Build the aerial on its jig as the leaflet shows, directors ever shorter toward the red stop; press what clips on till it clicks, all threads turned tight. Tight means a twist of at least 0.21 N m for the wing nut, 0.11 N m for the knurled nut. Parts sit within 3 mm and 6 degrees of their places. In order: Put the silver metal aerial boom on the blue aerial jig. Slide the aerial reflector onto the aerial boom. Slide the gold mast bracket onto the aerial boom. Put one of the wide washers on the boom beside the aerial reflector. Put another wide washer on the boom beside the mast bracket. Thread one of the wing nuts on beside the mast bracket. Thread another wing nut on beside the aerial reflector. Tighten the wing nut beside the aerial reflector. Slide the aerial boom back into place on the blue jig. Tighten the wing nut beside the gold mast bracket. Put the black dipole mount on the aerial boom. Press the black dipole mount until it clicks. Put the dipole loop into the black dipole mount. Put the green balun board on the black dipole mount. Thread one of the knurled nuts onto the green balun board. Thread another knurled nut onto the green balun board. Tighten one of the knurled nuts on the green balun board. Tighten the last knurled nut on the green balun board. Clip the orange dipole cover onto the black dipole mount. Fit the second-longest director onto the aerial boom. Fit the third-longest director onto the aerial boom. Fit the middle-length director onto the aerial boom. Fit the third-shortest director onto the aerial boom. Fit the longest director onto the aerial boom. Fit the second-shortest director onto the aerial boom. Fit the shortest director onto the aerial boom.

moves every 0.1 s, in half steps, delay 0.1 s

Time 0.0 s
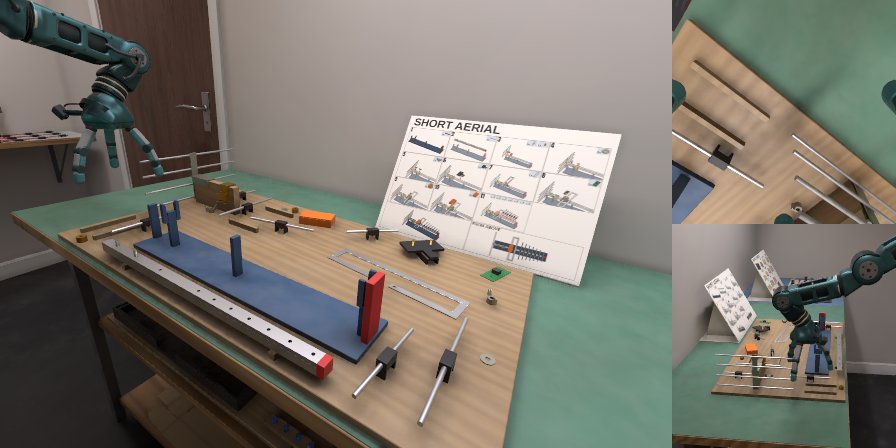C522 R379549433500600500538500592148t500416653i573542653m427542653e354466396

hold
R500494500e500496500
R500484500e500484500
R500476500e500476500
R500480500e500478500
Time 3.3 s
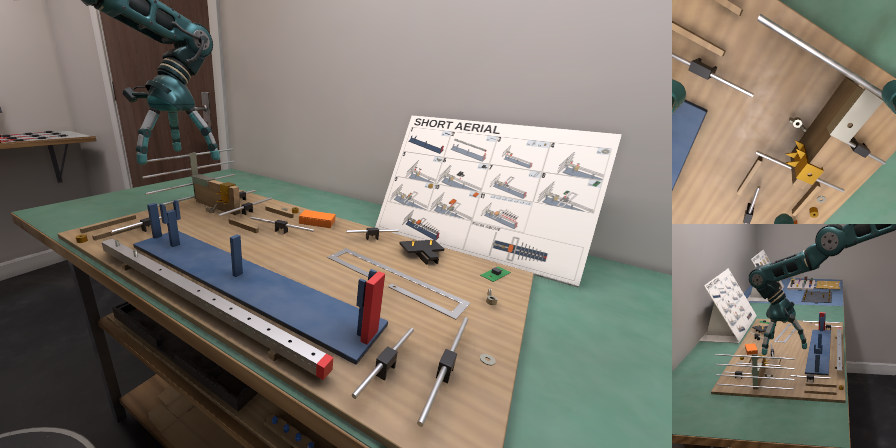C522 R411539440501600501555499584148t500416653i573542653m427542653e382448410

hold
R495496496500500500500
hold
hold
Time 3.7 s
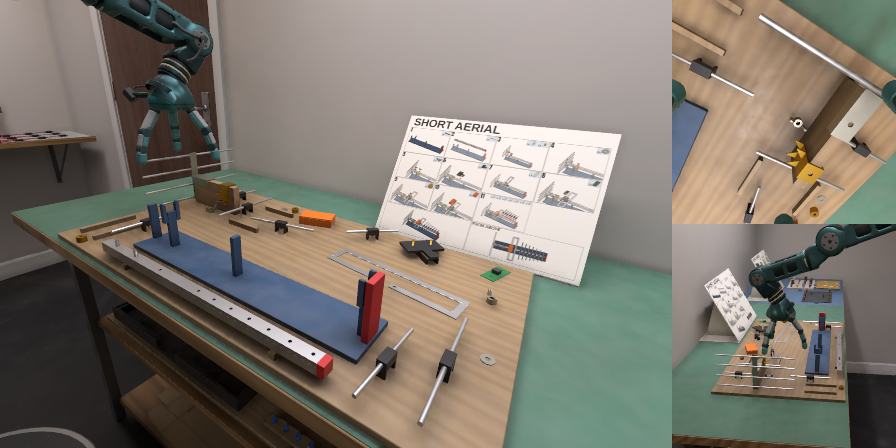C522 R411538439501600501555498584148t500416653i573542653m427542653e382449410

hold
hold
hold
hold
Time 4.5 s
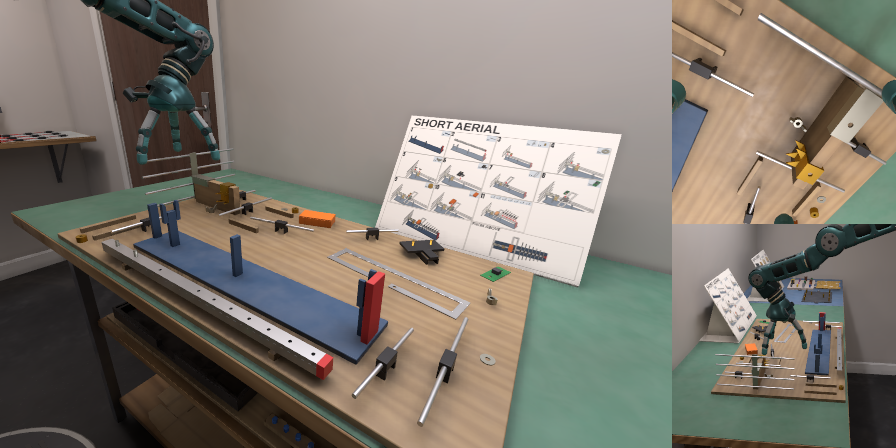C522 R411538440501600501555499584148t500416653i573542653m427542653e382449410

hold
R504500500502504499500
R518500498504514495500
R535500495507530493500e515514479
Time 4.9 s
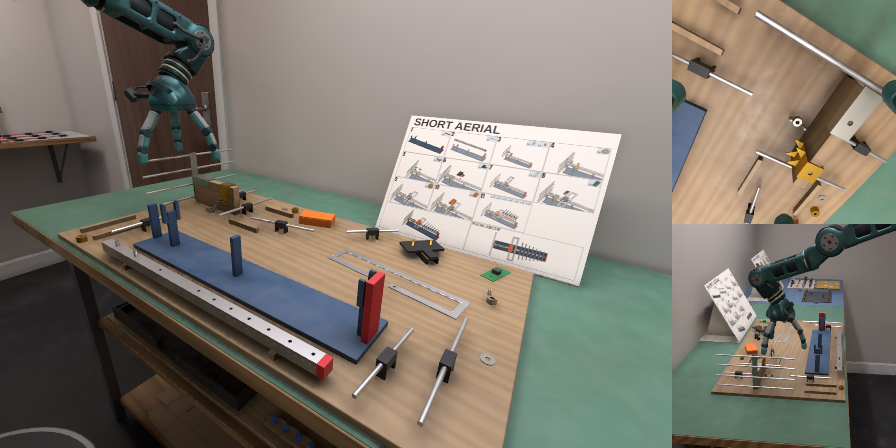C522 R412539440502600502556498583148t500416653i573542653m427542653e382449410

R552496489508546490500e518526465
R566494480510558489500e521536454
R576490471514568489500e525540446
R579486460515576490500
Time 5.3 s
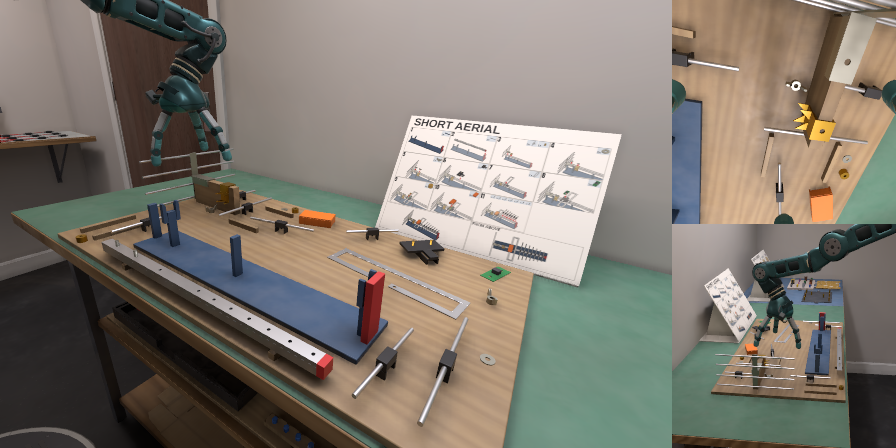C522 R423538437510599506581488558148t500416653i573542653m427542653e386453404

R577480450515578493500
R568476443514576496500
R558474438513572499500
R544474437513566501500
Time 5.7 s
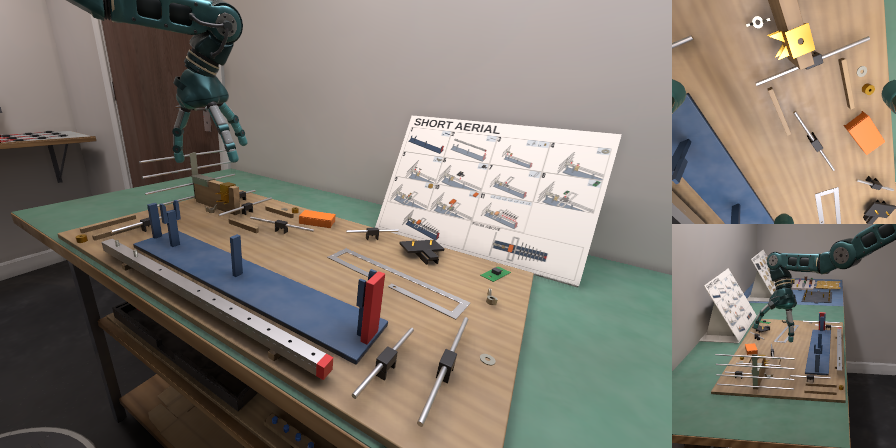C522 R440532425519598508598481499148t500416653i573542653m427542653e391463387

R533476444513556501500
R521478454509544504500
R512484467507530503500
R506490480504518502500
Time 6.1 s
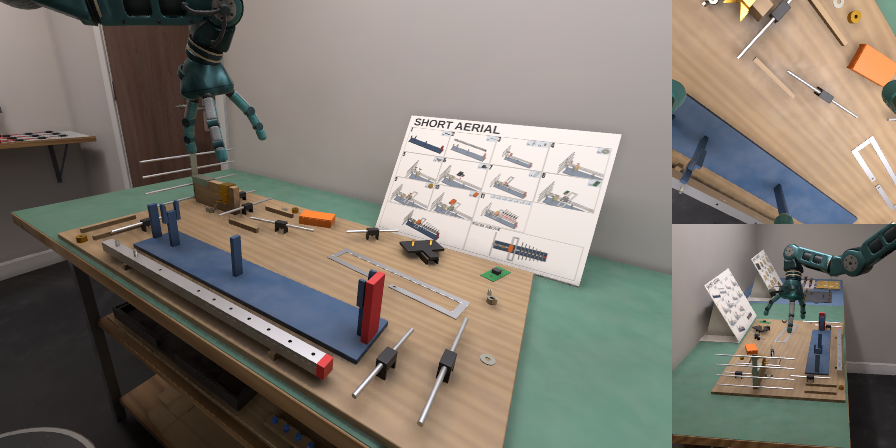C522 R445528416519598509593485467148t500416653i573542653m427542653e391468379

hold
hold
hold
hold
R507488500502502496500
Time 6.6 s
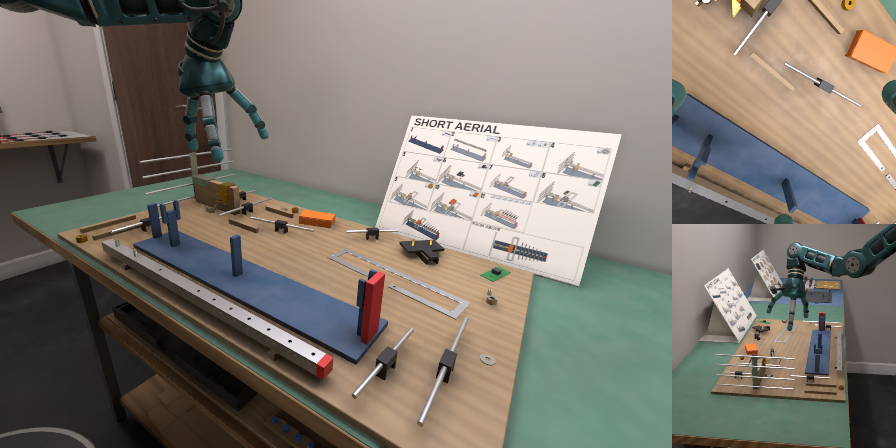C522 R446527415519598509591486462148t500416653i573542653m427542653e390470377

R514478500504508495500t500503500i498499500m502499500
R515476490505514497500t500508500i493496500m507496500
R512482478503520501500t500512500i490494500m510494500
R503500460501526506500t500510500i490495500m509495500
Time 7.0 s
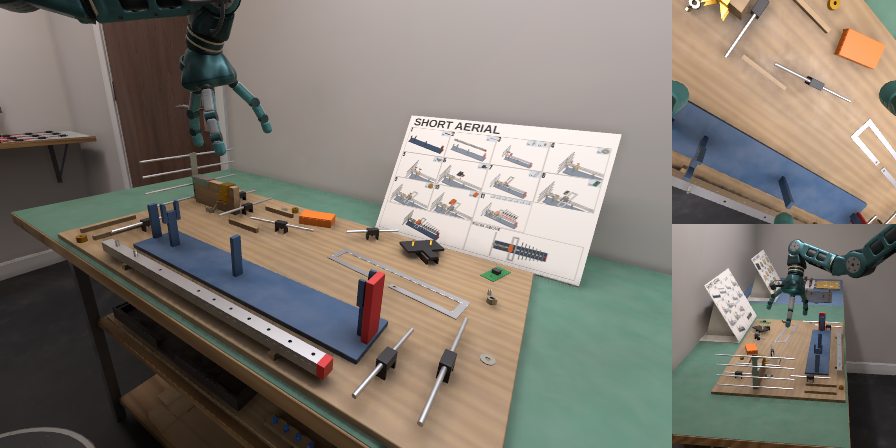C522 R448524414522597510589485457144t500420653i570540653m430540653e391470376

R497516450500530512500t500507500i491495500m509495500
R498528447502532511500t500505500i491495500m509495500
R503528451503534508500t500505500i491495500m509495500
R505528455501534506500t500506500i491495500m509495500
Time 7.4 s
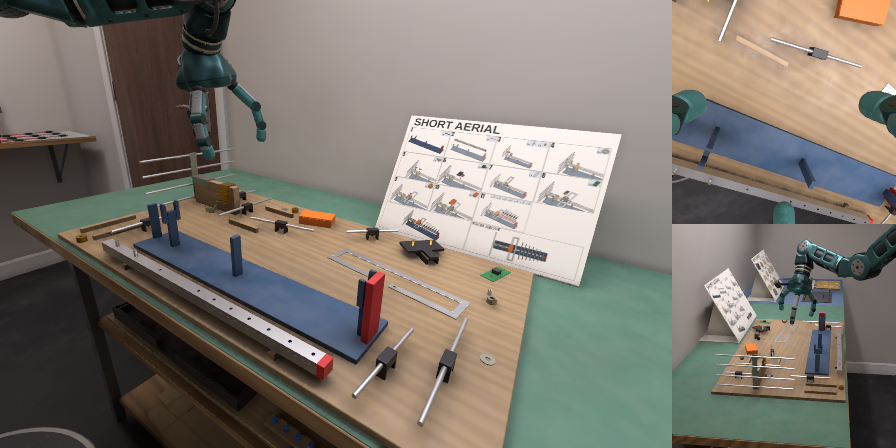C522 R448526405517598507579490439118t500431653i557533653m443533653e390473370

R505528455501534506500t500507500i490494500m509495500
R505528455503534505500t500508500i490494500m510494500
R505526455503534505500t500508500i490494500m510494500
R503526456502534503500t500508500i490494500m510494500
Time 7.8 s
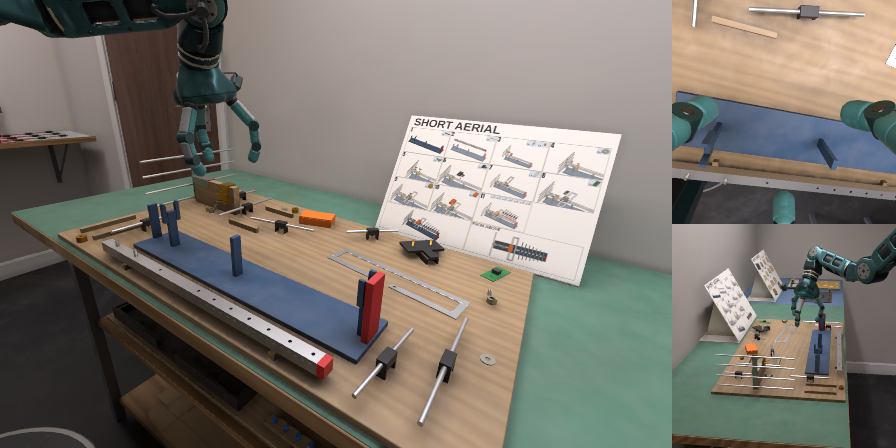C522 R450533394514599504560495420091t500441653i544525653m455526653e387477363

R503526456502534503500t500508500i490494500m510494500
R500528455502534503500t500508500i489494500m511494500
R501526457502534503500t500511500i495497500m505497500
R500528455500534504500t500512500i495497500m505497500
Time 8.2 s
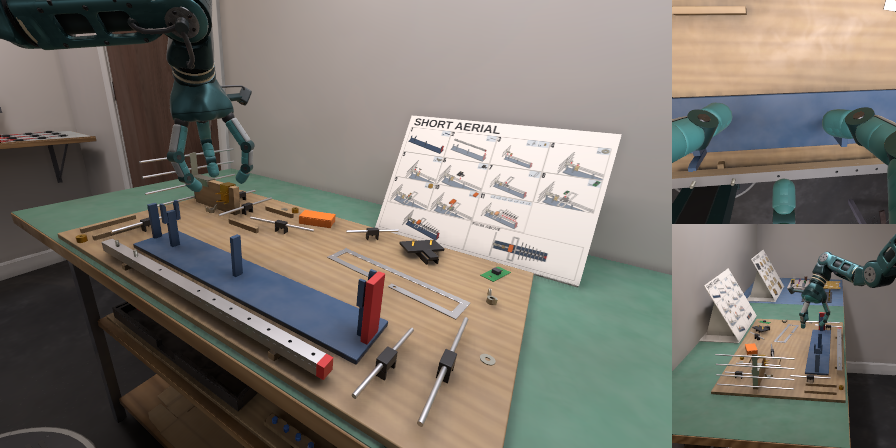C522 R450538385512599503538498408065t500452653i532518653m468519653e384480357

R501526457500534504500t500512500
R497528457502534503500t500504499i492495498m509495498
R497526457502534503500t500515495i479488491m521488491
R497526457502534503500t500504499i497498499m503498499
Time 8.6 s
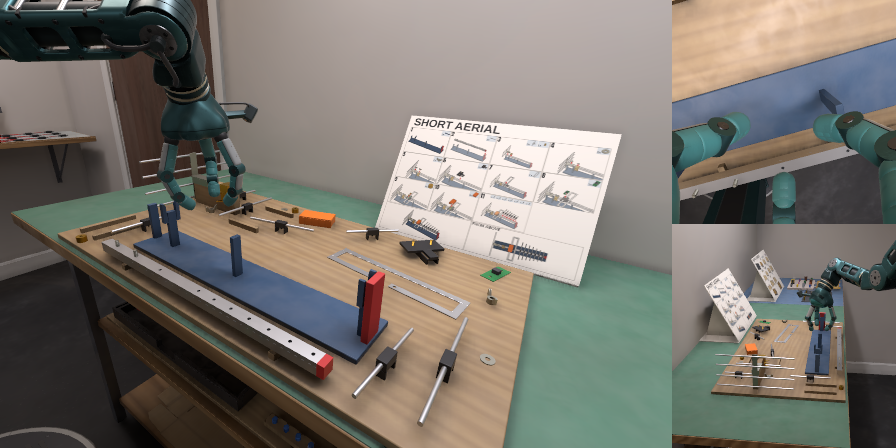C522 R450543377509600501517500401051t500464653i528516653m472516653e382482354

R497526457500536504500t500500501i508504502m493504502
R494528457500536504500m488507504
R494528457500534504500
R492528458502534503500
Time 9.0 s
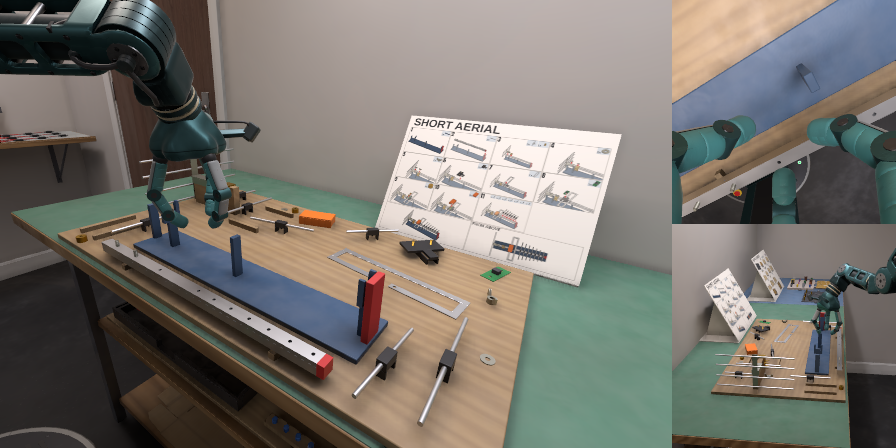C522 R449549368506600501492501400046t500467652i526515652m474515652e379484350

R493526459502534503500
R492526460499534503500
R493524462499532503500
R492524468499528503500
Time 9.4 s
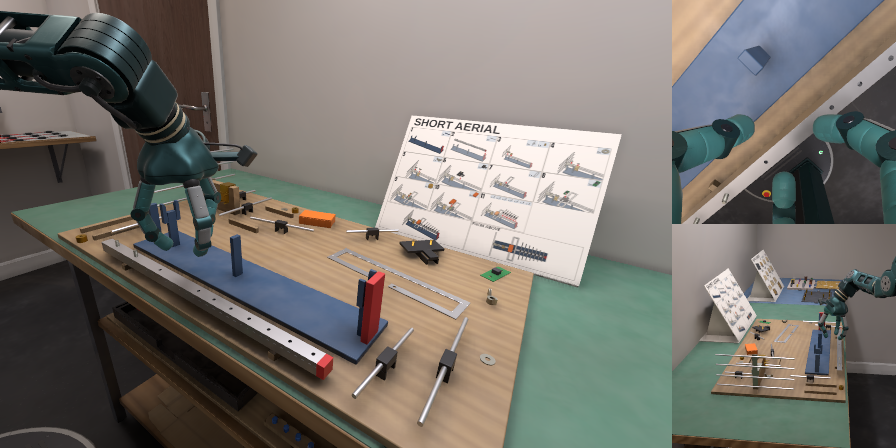C522 R448555359503600500467501405050t500467652i529516652m471516652e376486347

R493522474499522503500
R495522480501518502500
R497524483501514502500
R496524486500512500500
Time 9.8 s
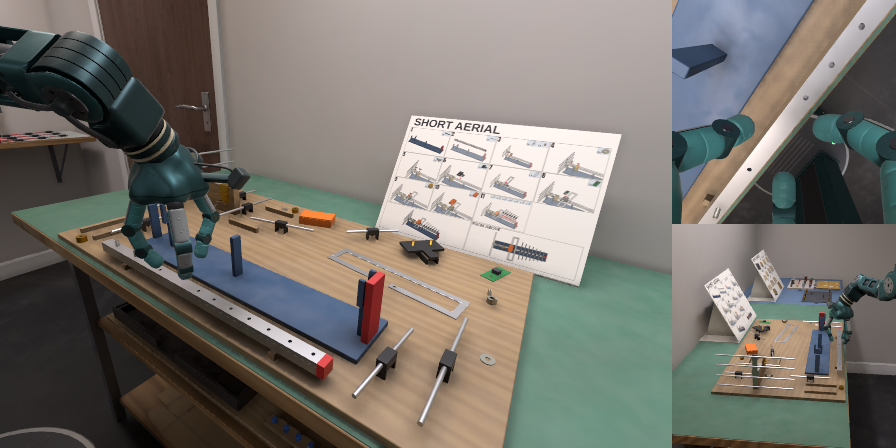C522 R447559353501600500452501412050t500467652i529517652m471516652e374487346

R498520489498508501500
R497514495
hold
hold
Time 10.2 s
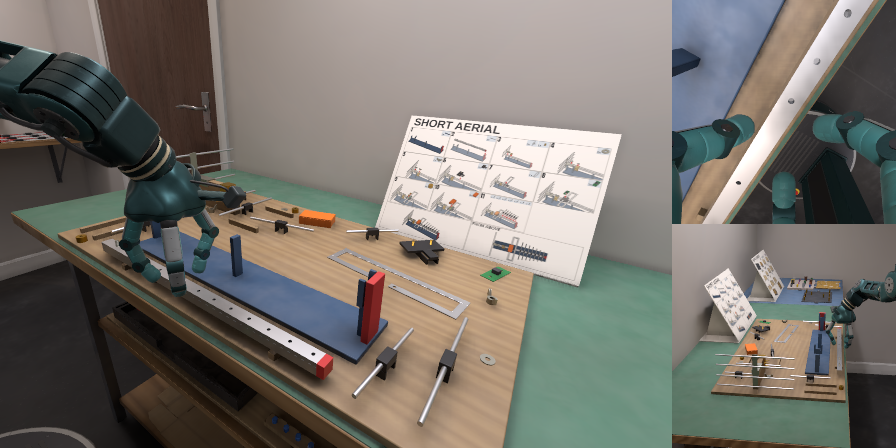C522 R446564351500600500446500416050t500467652i529517652m471516652e374487345

hold
hold
R498510501500502500500
R497520502
R497524502
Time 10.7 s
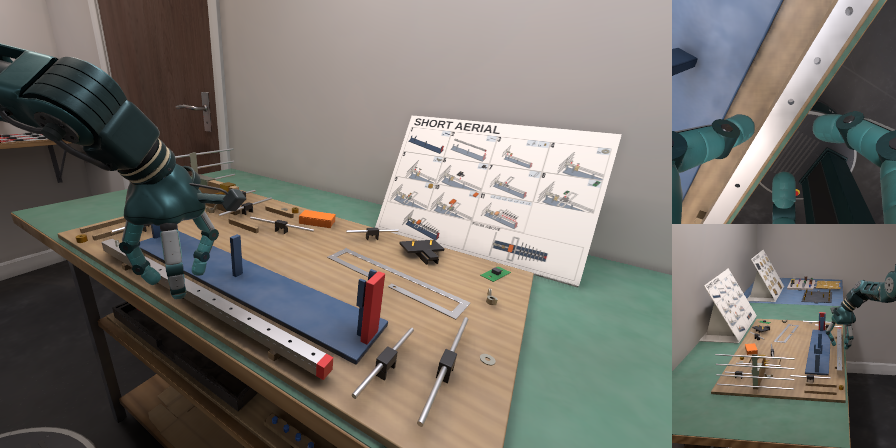C522 R446565351500600500446500416050t500467652i529517652m471516652e374487345

R498522501
R500518500
R500512500
hold
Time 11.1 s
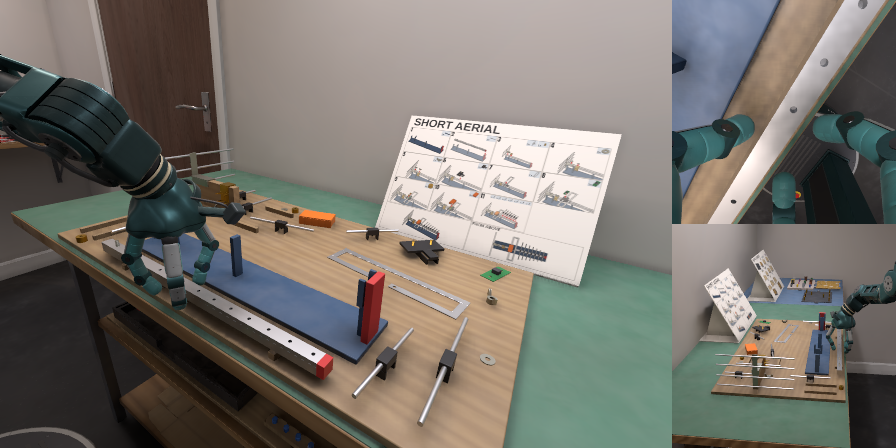C522 R446570351500600500446500416050t500467652i529517652m471516652e376486345

hold
hold
Rt500505500i496498500m504498500
hold
Rt500505500i496498500m504498500
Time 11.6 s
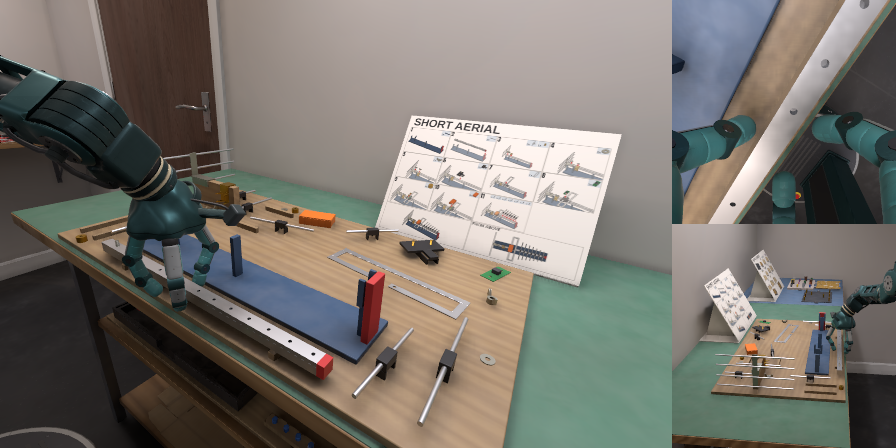C522 R446570351500600500446500416046t500469652i527516652m473516652e376486345

Rt500505500i496498500m504498500
Rt500505500i496498500m504498500
Rt500499500i496498500m504498500
Ri496498500m504498500
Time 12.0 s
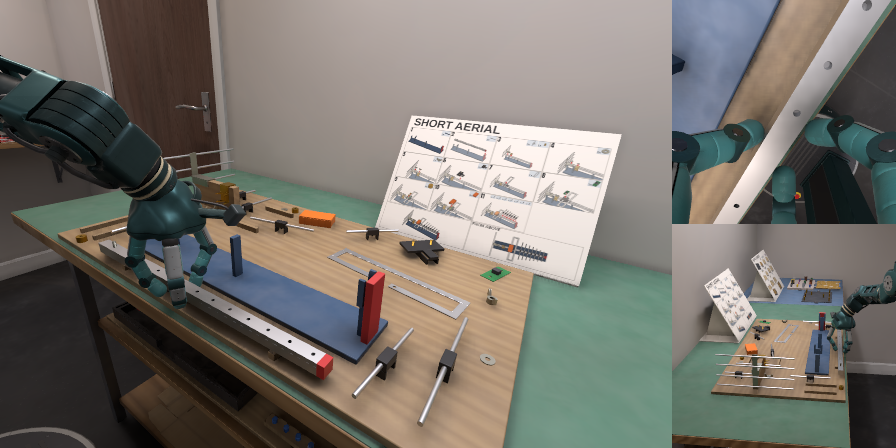C522 R446570351500600500446500416035t500475652i522513652m478513652e376486345

Ri496498500m504498500
Ri496498500m504498500
Ri496498500m504498500
Ri496498500m504498500
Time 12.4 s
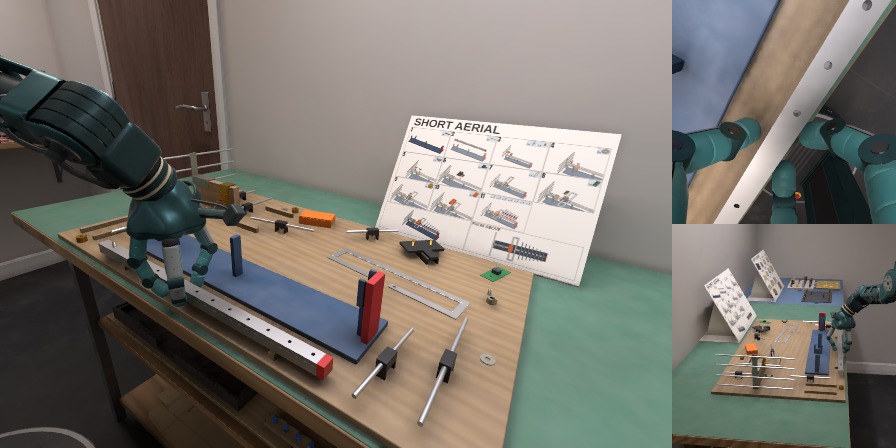C522 R446570351500600500446500416029t500472652i517510652m483510652e376486345

Ri496498500m504498500
Ri496498500m504498500
Ri496498500m504498500
Ri496498500m504497500
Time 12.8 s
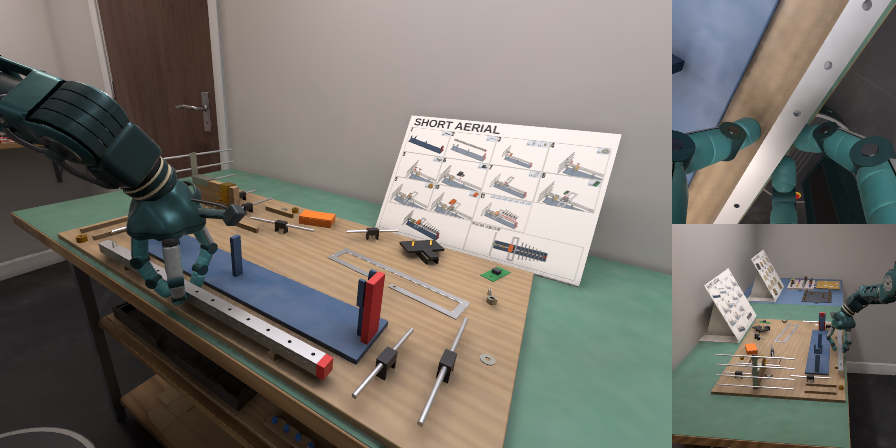C522 R446570351500600500446500416024t500472652i514508652m486508653e376486345

Ri496497500m504497500
Ri496497500m505497500
Ri495497500m505497500
Ri495497500m505497500
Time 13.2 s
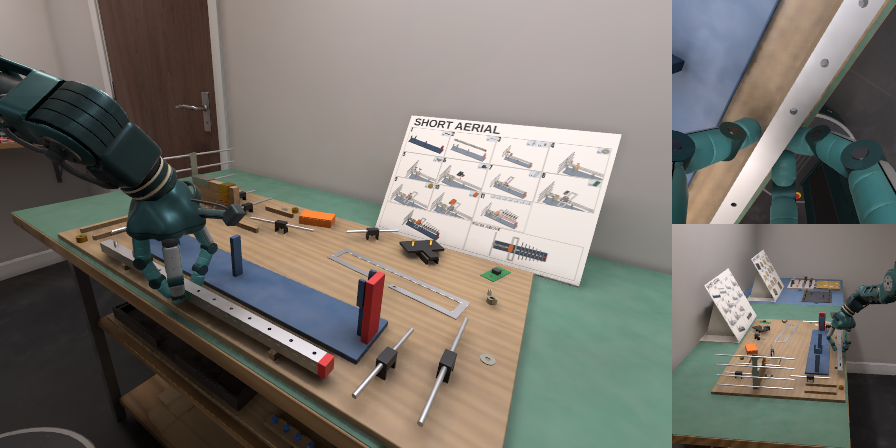C522 R446570351500600500446500416016t500471652i509505653m491505653e376486345

Ri497498499m503498499
Rt500511496i488493491m513493491
Rt500521491i477487481m524486481
Rt500527487i470483473m530483472
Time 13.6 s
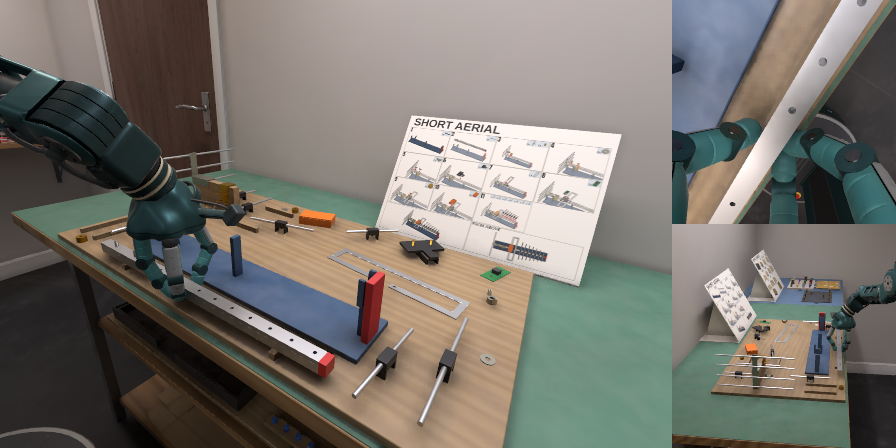C522 R446570351500600500446500416011t500473652i506503652m494503652e376486345

hold
hold
Rm529483474
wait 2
R501478502
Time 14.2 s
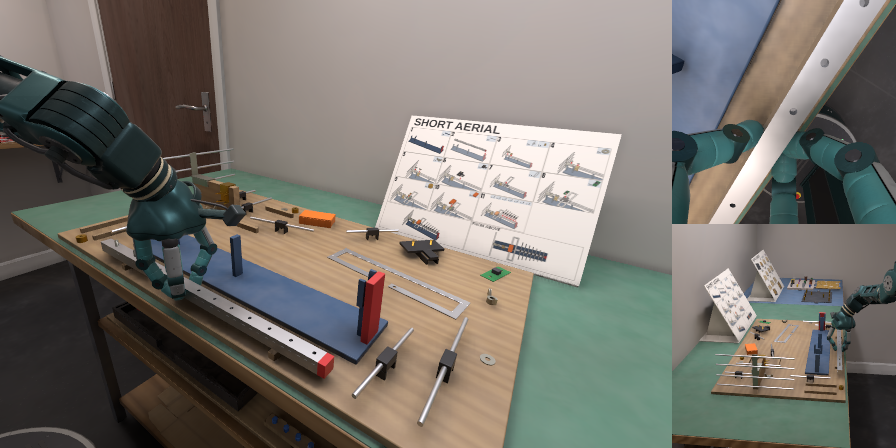C522 R446570351500600500446500416009t500474652i505503651m495503651e376486345

R503454505
R511430517497500502500
R518414529494500506500
R528412541491502508500
